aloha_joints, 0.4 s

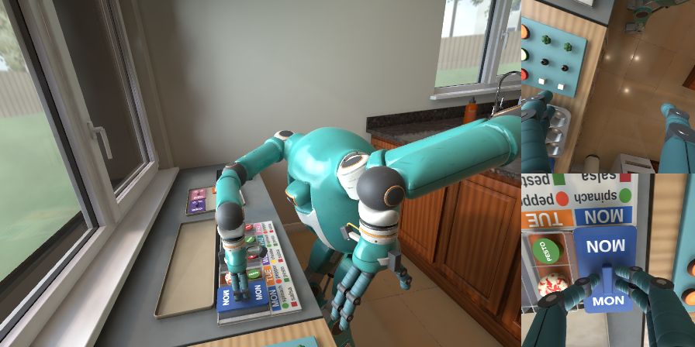R joints 111 0 -69 55 81 -89 1, 452 210 61, 0 3 -100, 23 97 3, 20, tips 0 -20 145, 12 18 147, -12 17 147. L joints 90 143 -73 130 -66 79 -168, 252 483 192, -1 2 -100, -100 -5 1, 126, tips 0 83 141, 12 -82 142, -12 -82 142. Torso joints 408. Base. Camera 551 765 604, -30 -89 -34, -93 35 -9
[1.576, 2.500, -1.270, 2.273, -1.151, 1.372, -2.929, 1.00, 0.000, 0.083, 0.141, 0.012, -0.082, 0.142, -0.012, -0.082, 0.142, 1.942, -0.005, -1.211, 0.967, 1.408, -1.558, 0.025, 0.16, 0.000, -0.020, 0.145, 0.012, 0.018, 0.147, -0.012, 0.017, 0.147, 0.408, 0.000, 0.000, 0.000]

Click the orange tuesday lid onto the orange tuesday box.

[1.576, 2.500, -1.270, 2.273, -1.151, 1.372, -2.928, 1.00, 0.000, 0.083, 0.141, 0.012, -0.083, 0.141, -0.012, -0.083, 0.142, 1.941, -0.005, -1.211, 0.966, 1.408, -1.558, 0.025, 0.28, 0.000, -0.027, 0.145, 0.012, 0.024, 0.147, -0.012, 0.025, 0.147, 0.408, 0.000, 0.000, 0.000]
